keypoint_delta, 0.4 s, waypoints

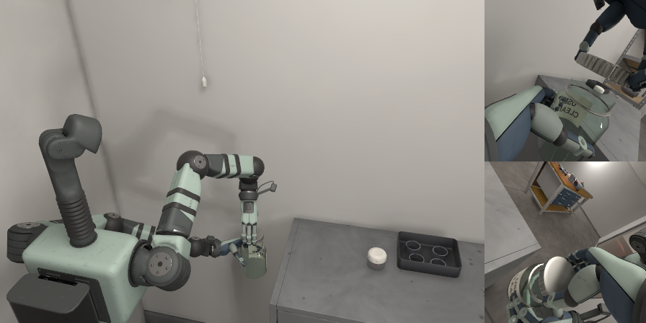R -12 978 1117, 0 100 -1, -6 -1 -100, 69, tips 12 0 105, 18 81 105, 3 81 105, -10 76 102. L -18 1076 1122, 81 26 -52, -54 0 -84, 81, tips 14 13 102, 17 -81 105, 3 -81 106, -10 -80 103. Camera 1142, -3 53 85, 100 5 0

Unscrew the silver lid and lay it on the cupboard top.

R506500500526499480479500523t501539495i498476500m502486499r501495500 L499499500508500511493500488t497473503i500527499m500515500r500507501
